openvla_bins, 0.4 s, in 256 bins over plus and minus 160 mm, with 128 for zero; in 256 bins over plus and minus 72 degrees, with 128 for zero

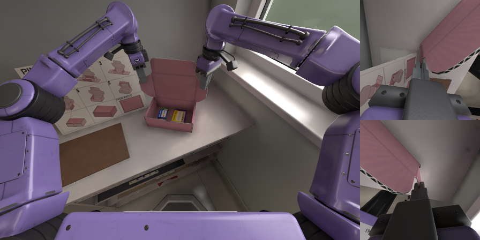R 102 -146 513, -5 59 80, 68 -57 46, 2. L -166 -183 542, 6 61 79, 40 71 -58, 2. Base. Head 0 52. Camera 499, 0 -62 -78

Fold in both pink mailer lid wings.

112 139 123 135 161 169 8 139 143 119 134 97 85 8 128 128 128 128 128
